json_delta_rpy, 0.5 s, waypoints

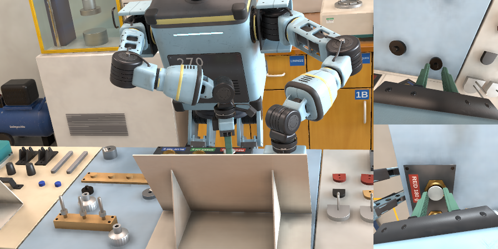R 326 110 49, -1 0 -100, 97 23 -1, 37. L 551 321 50, 0 0 -100, -1 100 0, 30. Base. Camera 1873 500 862, -87 -29 -41, -27 96 -12

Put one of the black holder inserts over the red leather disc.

{"right": {"position": {"x": 0.2, "y": -0.5, "z": -7.3}, "rotation": {"roll": 0.1, "pitch": -0.1, "yaw": 0.0}, "grip": 0.30}, "left": {"position": {"x": 0.3, "y": 0.3, "z": -23.5}}}
